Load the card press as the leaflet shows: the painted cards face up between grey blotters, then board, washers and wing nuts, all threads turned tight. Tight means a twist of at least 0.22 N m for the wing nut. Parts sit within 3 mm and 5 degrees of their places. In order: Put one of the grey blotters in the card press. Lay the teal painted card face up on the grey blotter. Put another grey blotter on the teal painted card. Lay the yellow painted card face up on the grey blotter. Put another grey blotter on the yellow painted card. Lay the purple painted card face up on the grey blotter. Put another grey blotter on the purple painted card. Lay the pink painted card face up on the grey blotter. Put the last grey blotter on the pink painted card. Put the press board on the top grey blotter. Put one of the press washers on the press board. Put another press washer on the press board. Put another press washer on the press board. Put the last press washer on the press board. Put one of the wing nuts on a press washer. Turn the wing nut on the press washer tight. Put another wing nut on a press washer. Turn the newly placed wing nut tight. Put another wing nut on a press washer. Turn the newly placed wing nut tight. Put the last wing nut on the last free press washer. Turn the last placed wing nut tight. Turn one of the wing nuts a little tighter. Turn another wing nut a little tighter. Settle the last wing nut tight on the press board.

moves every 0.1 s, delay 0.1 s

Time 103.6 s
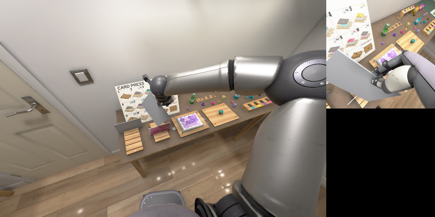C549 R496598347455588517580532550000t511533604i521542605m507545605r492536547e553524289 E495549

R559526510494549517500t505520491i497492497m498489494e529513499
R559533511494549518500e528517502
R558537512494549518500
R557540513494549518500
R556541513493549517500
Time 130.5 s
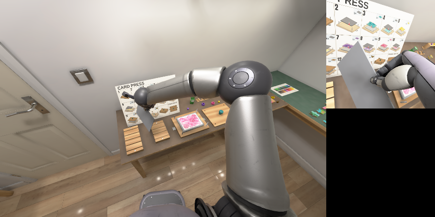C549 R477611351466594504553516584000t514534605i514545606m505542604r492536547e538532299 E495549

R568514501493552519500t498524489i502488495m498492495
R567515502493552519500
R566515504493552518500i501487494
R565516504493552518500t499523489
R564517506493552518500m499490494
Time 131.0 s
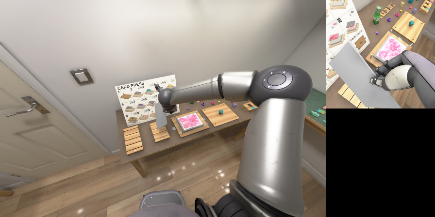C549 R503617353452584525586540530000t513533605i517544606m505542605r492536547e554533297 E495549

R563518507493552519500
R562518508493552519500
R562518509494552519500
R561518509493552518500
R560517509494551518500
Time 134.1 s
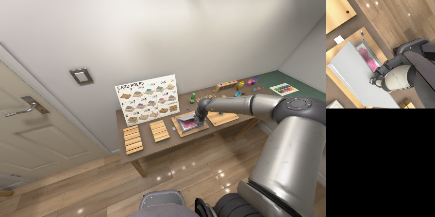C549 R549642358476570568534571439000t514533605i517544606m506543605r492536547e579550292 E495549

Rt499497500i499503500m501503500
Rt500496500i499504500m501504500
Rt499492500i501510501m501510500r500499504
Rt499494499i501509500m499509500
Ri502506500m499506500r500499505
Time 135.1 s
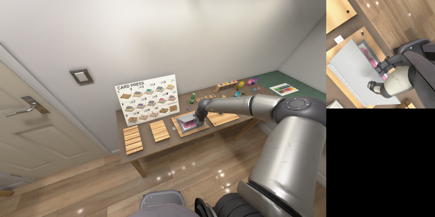C549 R549642358476569568534572440018t513524604i519555606m506555605r492534555e579550292 E495549

R503505491504505507500
R504513489500505506500
R504519488497505505500
R503525488493504502500
R503527489488502498500
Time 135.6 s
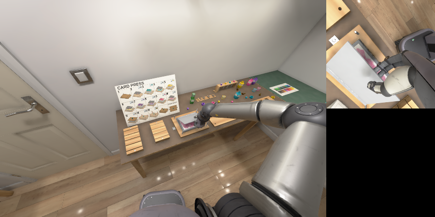C549 R550645356475563573524577441018t513524605i520555606m505555605r492534555e584551289 E495549

R502527492483501495500
R501525495480500493500
R500521498477500492500
R498516500477500492500
R498510498480500494500
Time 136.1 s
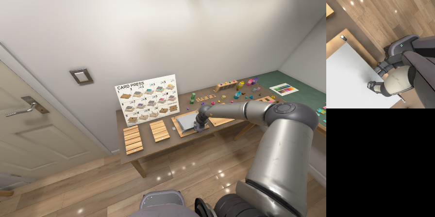C549 R552655352480579559526562426018t513524605i520554606m505555605r492534555e579557295 E495549

R498506495485499495500
R495503493491494497500
R492502494496489498500
R491501499
R492500504500493500500
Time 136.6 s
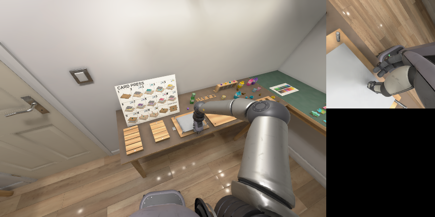C549 R551659350484590541533544417018t513524605i520554606m505555605r492534555e572561301 E495549

R494499508500497500500
R495499508
hold
R498499501
R501497495
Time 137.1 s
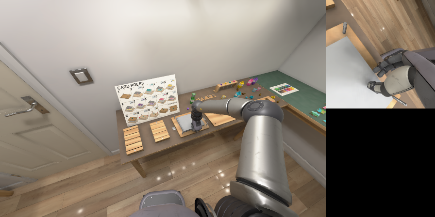C549 R549659353481590540538544419018t513524605i520554606m505555605r492534555e570562302 E495549

R503495490
R504494486
R504493486
R502495489
hold
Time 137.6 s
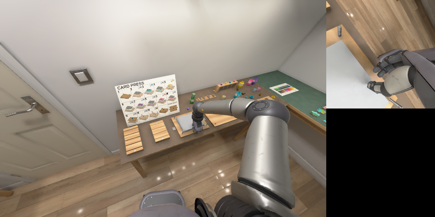C549 R550658350481590540538544419018t513524605i520554606m505555605r492534555e572560301 E495549

hold
hold
hold
R500493498
R501485496
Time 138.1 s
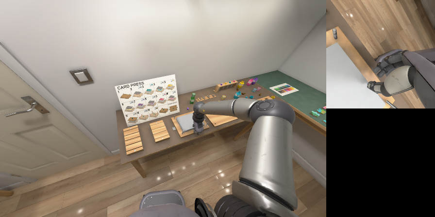C549 R550657348481590540538544419018t513524605i520554606m505555605r492534555e573559300 E495549

R502473494
R502464492
R502458492
R501457493
R500463496
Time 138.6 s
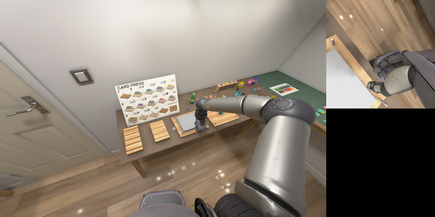C549 R551646346481590540538544419018t513524605i520554606m505555605r492534555e577554296 E495549

R499471497
R499482499
hold
hold
hold
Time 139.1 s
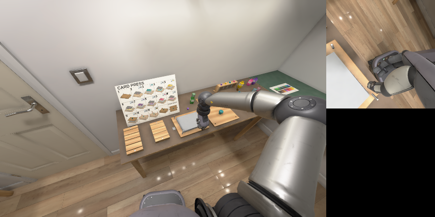C549 R551637345481590540538544419018t513524605i520554606m505555605r492534555e579549292 E495549

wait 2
B502495500
B507488500
B512478500
B517470500
B521461499
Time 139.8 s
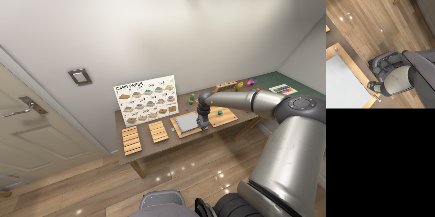C548 R552637346482590540538544419018t513524605i520554606m505555605r492534555e580549293 E495549

B525454499
B528448499
B531444500
R500500500 B533440499
B534437499
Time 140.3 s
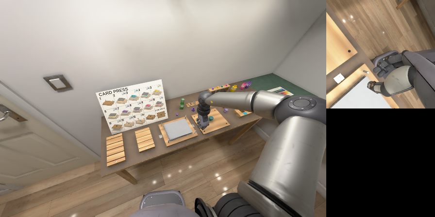C549 R552637346481590540538544419018t513524605i520554606m505555605r492534555e579549292 E495549

B534436499
B534437499
B534438499
B532441499
B530445500
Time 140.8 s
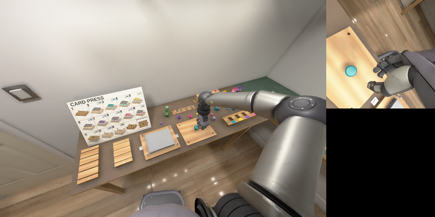C549 R551637345481590540538544419018t513524605i520554606m505555605r492534555e579549292 E495549

B527451500
B524458500
B519465499
B514473499
B510482500
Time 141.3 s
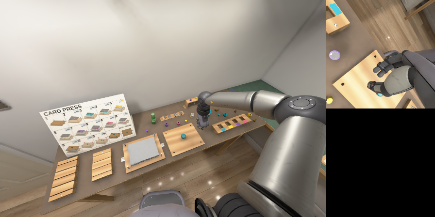C549 R551637345481590540538544419018t513524605i520554606m505555605r492534555e578549291 E495549

B505491500
hold
hold
hold
hold
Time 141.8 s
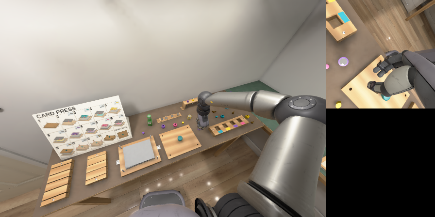C549 R551637345481590540538544419018t513524605i520554606m505555605r492534555e579549292 E495549

hold
hold
hold
R493502496497500499500t500499500i500501500m500501500
R486506494494501498500t500491500i500510500m500509500
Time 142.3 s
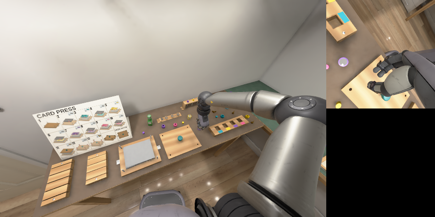C549 R552637345481590540538544419018t513524605i520554606m505555605r492534555e579549292 E495549

R473513489489502496500t500484500i500516500m500516500
R462519485484503493500
R451525481480504491500
R445529477476505490500
R444530477476505490500
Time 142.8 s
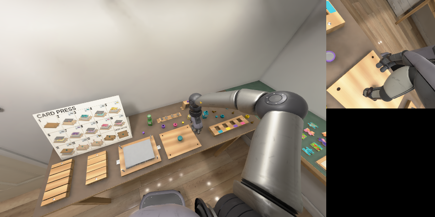C549 R542643341488596526538529412049t513509605i520570606m505570605r492534555e569551300 E495549

R449528479479504491500
R463525484485503494500
R478521490
R490515494
R497508497499500499500
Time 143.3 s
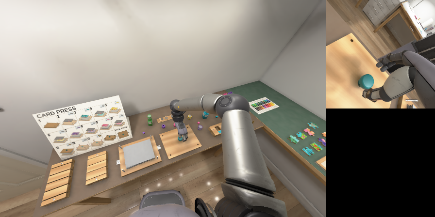C549 R526654333500600501535501406050t513508605i520570606m505571605r492534555e551564309 E495549

hold
hold
R499499499500500500500
hold
R499500499t500503500i500497500m500496500
R500506499t500504500i500496500m500495500
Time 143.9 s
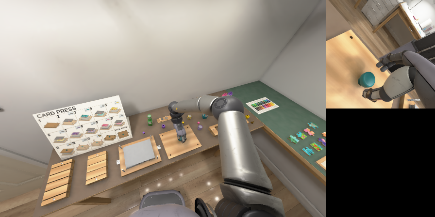C549 R525656333500600500535500406050t513508605i520570606m505571605r492534555e549565310 E495549

R500513499t500504500i500496500
R500517499t500501500i500499500m500499500
R500518499t500508499i500496499m500496499r500500499
R499513499t500501500i500498500m500499500r500500501
Rt500507499i500496500m500496500r500500499
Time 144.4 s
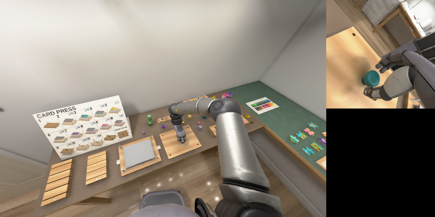C549 R525660333500600500535500406041t513513605i520566605m505566605r492534555e548569310 E495549

Rt500498500i500501500m500501500r500500501
Rt500503500i500496500m500497500
Rt500510500i500488500m500489500
Rt500512500
Rt500502500i500499500m500500499
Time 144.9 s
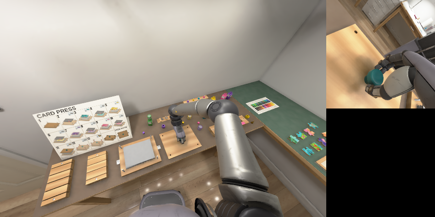C549 R525662333500600500535500406029t513518605i520559606m505560605r492534556e548570311 E495549

Rt501509497i499498498m500500498r500500498
Rt501516495i499494497m500497497
Rt502518494i499492497m500494498r500500497
Rt502517495i499489497m499492498
Rr500500498
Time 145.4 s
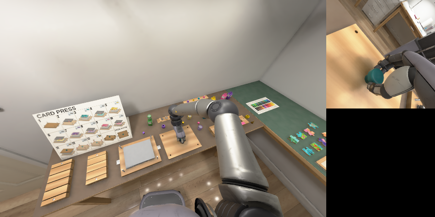C549 R525662333500600500535500406024t513522604i520559605m505558604r492534553e548570311 E495549

Rt501511497i499492498m500495499r500500498
Rr500500498
Rr500500498
Rr500500498
R500498499
R500493499r500501498
R500486499
R499475499t502513497
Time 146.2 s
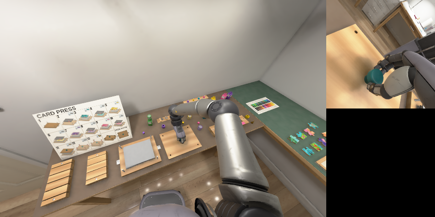C549 R525662332500600500535500406025t513521604i520558605m505558605r492535548e548570310 E495549

R497465499t502515496i498491498m500494498r499501499
R489457496t502517496i498490498m500493498
R479454492t502517495
R463456486
R450460482
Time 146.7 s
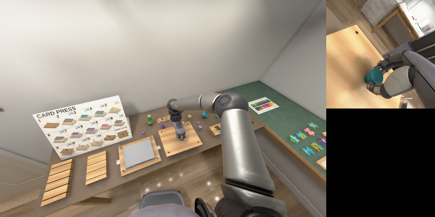C549 R521648332500600500535500406024t513521604i520559605m505558605r491536547e550562309 E495549

R439467478
R434474476
R430480474
R429485474e454497500
R428489474e451500498
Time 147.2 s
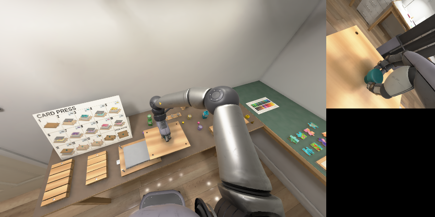C549 R498637323500600500535500406024t513522604i520559605m505558605r491536547e540555309 E495549

R429494474e452509498
R429498474e454517497
R432502475e456526497
R440507478e462531496
R450511481e468535496
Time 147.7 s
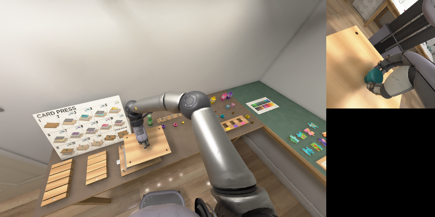C549 R471636314501600500535500406024t513522604i520559605m505558605r491536547e522559308 E495549

R467515487e478532497
R482516492
R494512497
hold
hold
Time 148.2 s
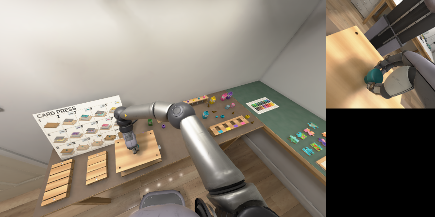C549 R461642310500600500535500406024t513522604i520559605m505558605r491536547e513570307 E495549

hold
hold
hold
hold
hold
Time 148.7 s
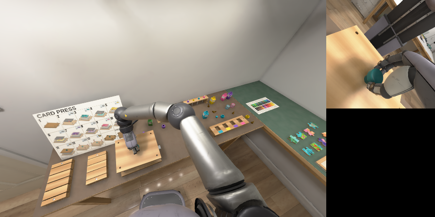C549 R461643310500600500535500406024t513522604i520559605m505558605r491536547e513571307 E495549

R501498498
hold
hold
hold
hold
R499503500499499499500
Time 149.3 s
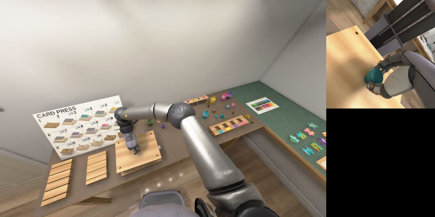C549 R461643310500600500535500406024t513522604i520559605m505558605r491536547e513570307 E495549

R499506500499497499500
R499509499
R499510499499497499500
R500510499
R500509499
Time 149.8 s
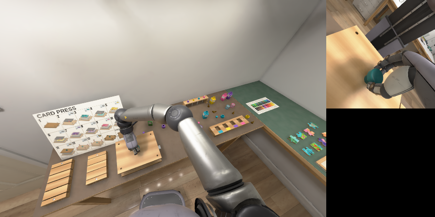C549 R461646310501600499538498407024t513522604i520559605m505558605r491536547e511573307 E495549

R500511499
R500513499
R500514499
R500512499
hold
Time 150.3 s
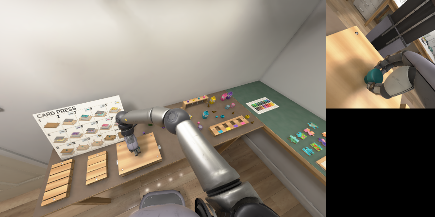C549 R461651310502600498538498408024t513522604i520559605m505558605r491536547e510576306 E495549

R500503499
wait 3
R500499499t500508498i499494499m500496499
Rt500501500i500499500m500499500
Rt500499500i500502500m500502500
Rt500498500i500503500m500503500
Rt500497500i500504500m500504500
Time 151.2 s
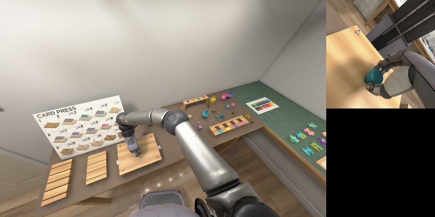C549 R461652310502600498538498408028t513520604i520560606m505560605r491536547e509578306 E495549

Rt500492500i500507500m500507500r500499502
Rm500506500r500499504
Rr501498505
Rm500502500r501499505
Rr500499504
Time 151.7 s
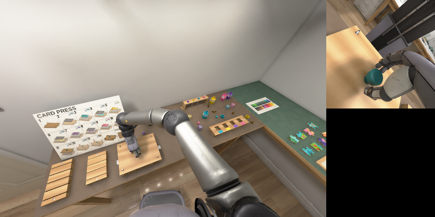C549 R461652310502600498538498408043t513512604i520567606m505567605r492534552e509578306 E495549

R500495499r500500503
R500487499
R500478499
R500474499
R500477499
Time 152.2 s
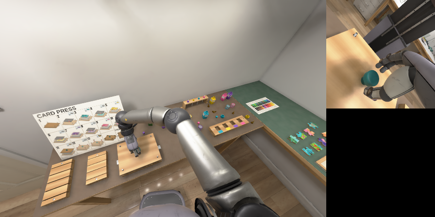C549 R461649310501600498538498408044t513511604i520568606m505568605r492534555e510576306 E495549

hold
R500492500
hold
hold
hold
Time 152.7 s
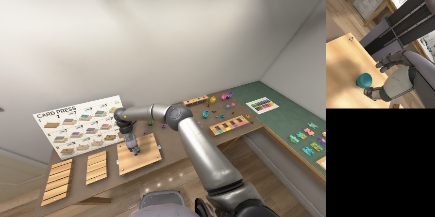C549 R461644310501600498538498408044t513511604i520568606m505568605r492534555e511572307 E495549

hold
Rt500499500i500501500m500499500
Rt499494501i498506501m499492498
Rt500487501i496514501m499476482
Rt500482499i495517499m500471466
Rt500484498i495514497m500482467
Ri496507497m501493479
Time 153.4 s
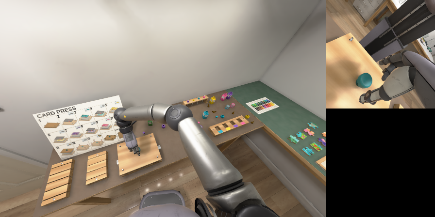C549 R461644310501600498538498408053t513496605i516584606m504540579r492534555e511572307 E495549

Rm501498489
hold
Ri500501500
hold
Rm500500499
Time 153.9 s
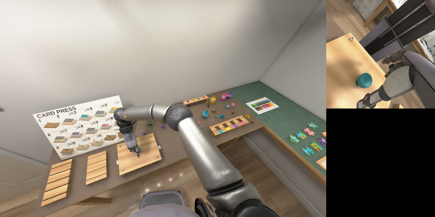C549 R461644310501600498538498408061t512489603i513590604m505536563r492534555e511572307 E495549

hold
R503500502500498500500t501509500i500492501
R508501508500494500500t500512497i500488497
R517503519500487500500t500513492i500488492
R527505531500479501500t500513487i500488487
R537507542500471501500t500512490i500490490
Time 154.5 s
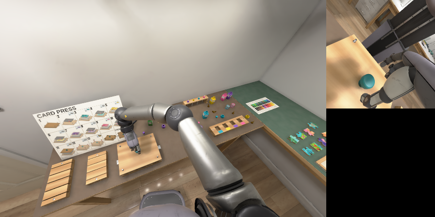C549 R463644312501600498543498410042t513502601i513576601m505536562r492534555e512572307 E495549

R546509551500465501500t501511494i501490495
R551510556500461500500t500500499i500500499
R554510559500459500500t500506498i501494498m500500498r500500498
R554510560500458500500t500501499i500498499m500501500r500500501
R554509560500458500500t500505499i501494499m500500499r500500499
